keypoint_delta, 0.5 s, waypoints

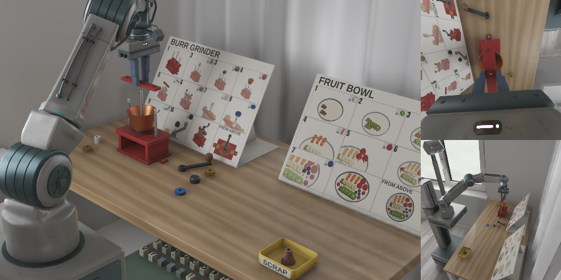R -190 632 1791, 0 100 0, -69 0 -73, 24. Camera 858, 0 41 91, 100 -1 0

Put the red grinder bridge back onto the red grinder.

R500520501494500493507500507
